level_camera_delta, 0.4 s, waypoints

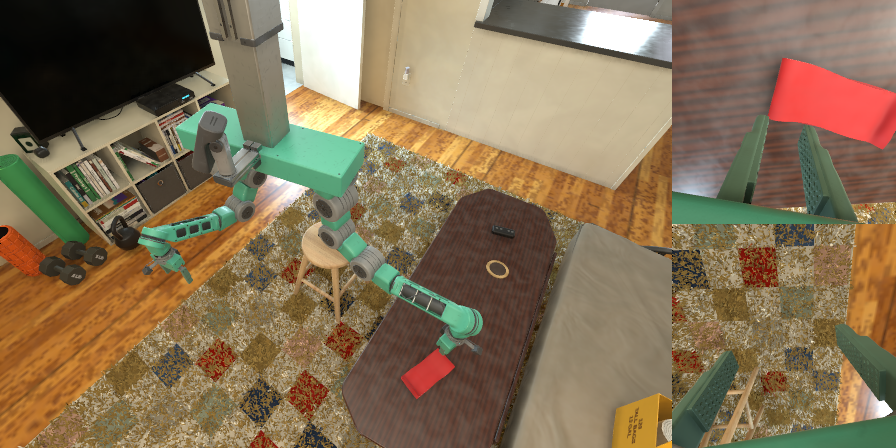R -648 1145 723, 0 100 0, -91 0 42, 104. L 395 1208 443, -1 100 0, -81 -1 -59, 31. Base. Camera 1733, 0 75 66, 100 0 0

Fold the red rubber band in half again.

R500500500 L517584498500500499500
